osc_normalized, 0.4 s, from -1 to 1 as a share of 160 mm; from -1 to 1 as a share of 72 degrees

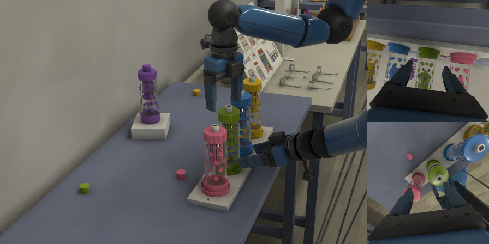R 417 110 239, 0 1 -100, -47 -88 -1, 76. L 349 85 78, 89 -17 -43, 19 98 0, 76. Base. Camera 2 1284 793, 37 -82 -44, -92 -39 -4

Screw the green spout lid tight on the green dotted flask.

[0.000, -0.225, 0.005, -0.002, -0.001, 0.145, -0.62, 0.000, 0.000, 0.000, 0.000, 0.000, 0.000, -0.61, 0.000, 0.000, 0.000]
